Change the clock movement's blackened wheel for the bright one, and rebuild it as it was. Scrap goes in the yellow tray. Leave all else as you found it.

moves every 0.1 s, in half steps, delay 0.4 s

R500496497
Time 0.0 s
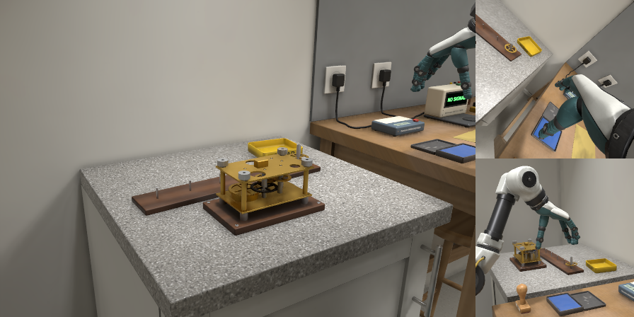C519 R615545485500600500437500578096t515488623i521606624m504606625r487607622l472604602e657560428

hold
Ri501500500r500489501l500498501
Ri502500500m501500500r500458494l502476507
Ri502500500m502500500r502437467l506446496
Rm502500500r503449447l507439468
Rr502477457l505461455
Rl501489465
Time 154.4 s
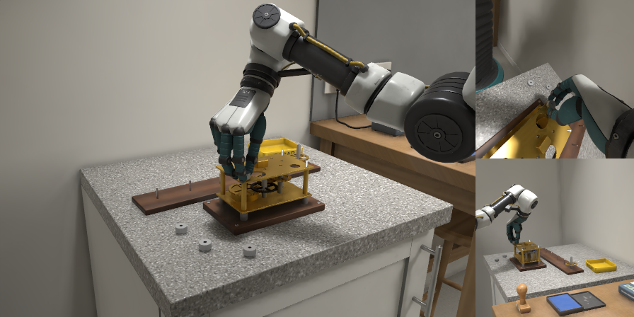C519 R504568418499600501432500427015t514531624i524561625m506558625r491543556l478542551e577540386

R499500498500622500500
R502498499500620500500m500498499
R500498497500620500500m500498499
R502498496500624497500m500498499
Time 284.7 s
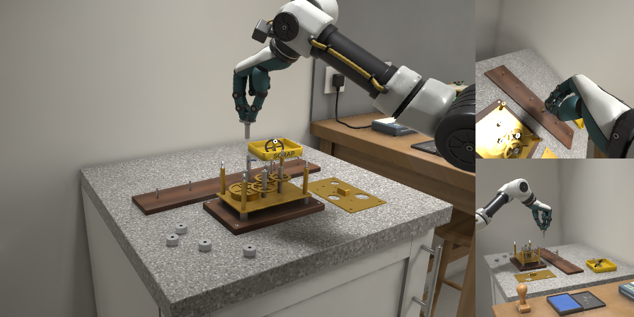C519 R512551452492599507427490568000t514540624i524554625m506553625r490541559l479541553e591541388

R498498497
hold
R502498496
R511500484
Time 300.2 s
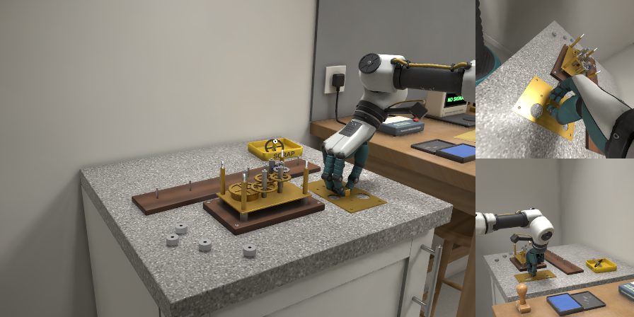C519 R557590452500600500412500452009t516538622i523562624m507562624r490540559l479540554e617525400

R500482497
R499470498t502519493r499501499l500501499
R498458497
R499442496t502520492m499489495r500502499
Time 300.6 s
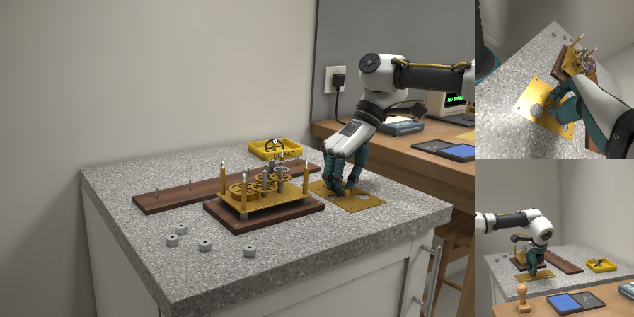C519 R557590452500600500412500452009t516537622i523561625m506561624r490541557l479541551e618525400

R502428496
R500418497
R500414497
R498414497500502500500
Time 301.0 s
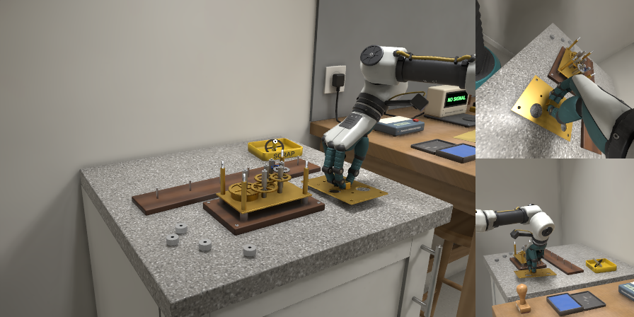C519 R557584452500600500412500452009t516537623i523561625m506561624r490542556l478542551e621522401

R496416495500504500500
R488432491500514500500
R475454486501526502500
R464478482501536502500
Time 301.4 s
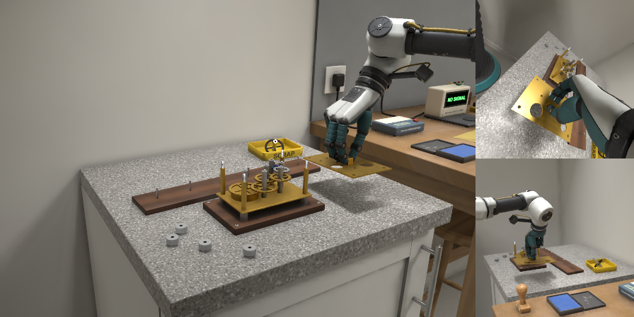C519 R557569452500600500412500452009t516537623i523561625m506561624r490543556l478542550e627512405

R460490480501540502500
R459494481501540502500
R459494481501540502500
R459496481501542502500
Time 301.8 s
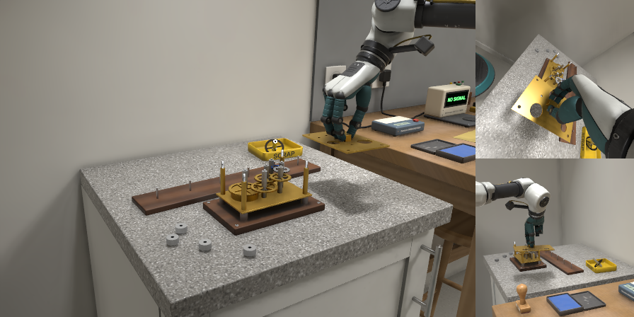C519 R553560450500600500406500466009t516537623i523561625m506561624r490543556l478542550e632502407

R459496481501542502500
R459496481501540502500
R457494479501540502500
R457494479503542500500
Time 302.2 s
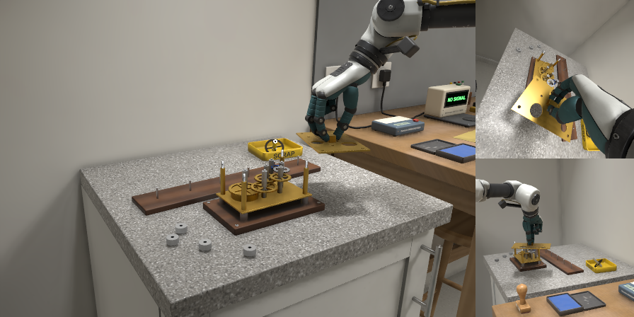C519 R545560447500600501400500492009t516537623i523561625m506561624r490543556l478542550e635499406

R459494481503542500500
R457496482503540500500
R458494484503540500500
R456494480503542500500
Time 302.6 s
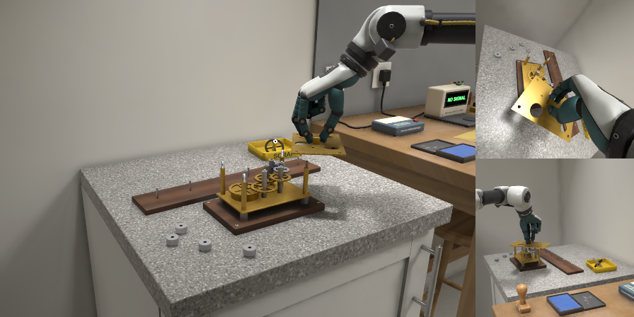C519 R537560443500600501402499519009t516537623i523561625m506561624r490543556l478542550e633512402

R459494481502542499500
R459496481502540499500
R460494483502540499500
R460494483502540499500
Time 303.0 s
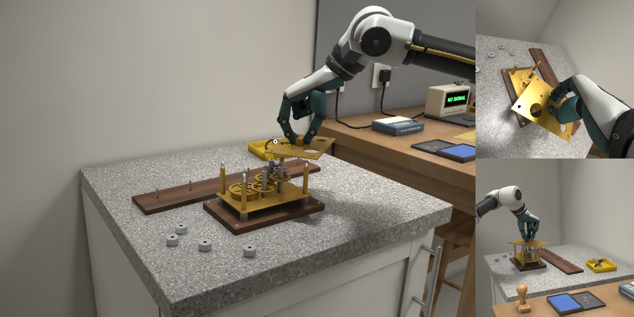C519 R530560441500600503410499544009t516537623i523561625m506561624r490543556l478542550e621532394

R459494481502542499500
R460496480502540499500
R461496481503538498500
R468498484503532498500
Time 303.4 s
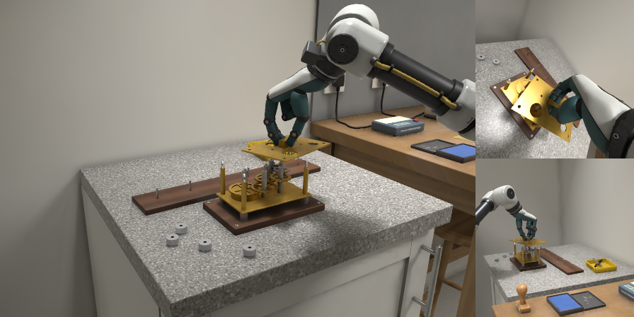C519 R522560437500600502426499567009t516537623i523561625m506561624r490543556l478542550e601546382

R476504488502524499500
R490508493502514499500
R498504497
R500498497
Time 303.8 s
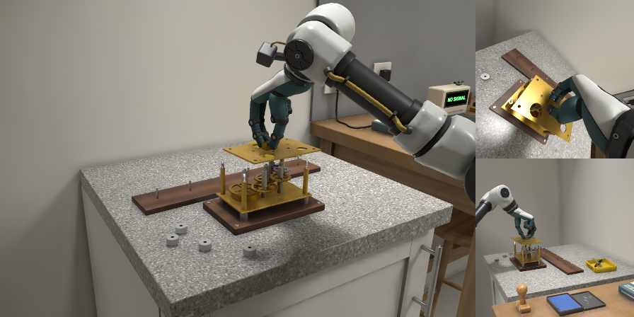C519 R514560434502600503445499583009t516537623i523561625m506561624r490543556l478542550e583551370

hold
hold
R499494498502498499500t501520492i499489496r499500500
R499496498502496499500
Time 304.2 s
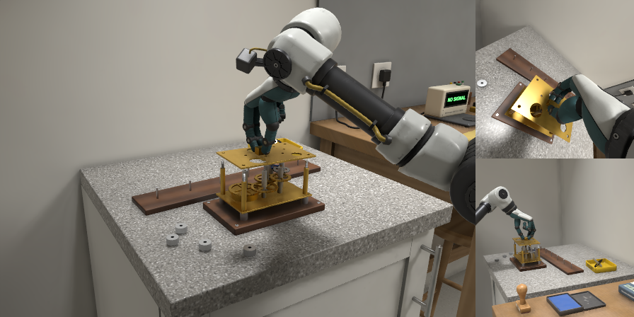C519 R513562434503600503450499587009t516537623i523561625m506561624r490543556l478542550e579552367

R499498498502494499500
R499500498500494500500
R500502497
R500506497
R499510496
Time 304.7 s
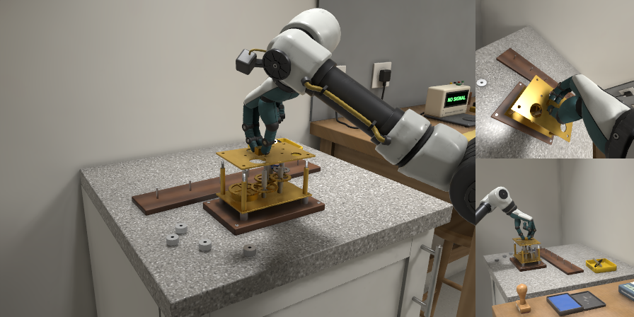C519 R512562434503600504448498586009t516537623i523561625m506561624r490543556l478542550e579552367

R499510496
R500506497
hold
hold
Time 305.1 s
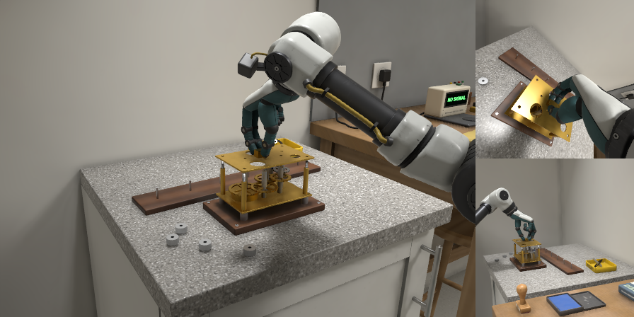C519 R512564434503600504447499585009t516537623i523561625m506561624r490543556l478542550e580552367

hold
R500498497
R500502497
R500506497
